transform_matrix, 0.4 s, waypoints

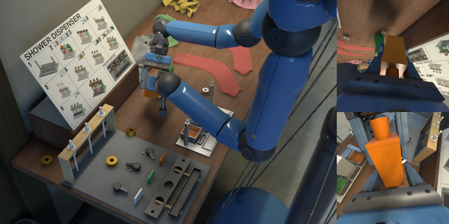R 535 -13 951, -19 71 -68, 84 48 26, 66. L 511 6 989, 53 -56 -64, 83 48 28, 54. Base. Camera -10 925 1910, 32 -63 -71, -89 -46 1
right matrix: -0.511 0.838 -0.190 0.535 0.522 0.478 0.706 -0.013 0.683 0.262 -0.682 0.951; gripper: 0.066
left matrix: -0.150 0.835 0.530 0.511 0.679 0.476 -0.558 0.006 -0.718 0.276 -0.638 0.989; gripper: 0.054
base: 0.000 0.000 0.000

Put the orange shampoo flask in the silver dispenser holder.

right matrix: -0.511 0.838 -0.190 0.541 0.522 0.478 0.706 -0.036 0.683 0.261 -0.682 0.972
left matrix: -0.149 0.835 0.529 0.511 0.679 0.475 -0.559 0.006 -0.719 0.276 -0.638 0.989; gripper: 0.044
